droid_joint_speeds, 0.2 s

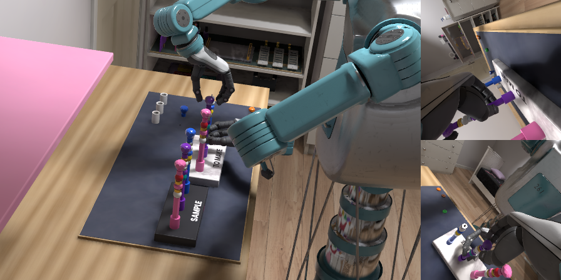R joints 93 2 -101 61 120 -104 -132, 420 -36 197, 0 0 -100, -98 -22 0, 32, tips 15 23 124, 21 70 126, 4 70 126. L joints 63 19 -120 107 -37 -64 31, 414 -34 82, 93 0 -37, 0 100 -1, 5, tips 12 -37 123, 18 -57 125, 4 -57 126. Torso joints 346. Base. Camera 305 1497 939, 6 -87 -49, -99 -12 10

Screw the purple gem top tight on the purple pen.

[0.00, 0.00, 0.00, -0.01, 0.01, -0.01, -0.02, 0.67, 0.000, 0.000, 0.000, 0.000, -0.005, 0.000, 0.000, 0.000, 0.000, 0.00, 0.00, 0.00, 0.00, 0.00, 0.00, 0.00, 1.00, 0.000, 0.000, 0.000, 0.000, 0.000, 0.000, 0.000, 0.000, 0.000, 0.000, 0.000, 0.000, 0.00]
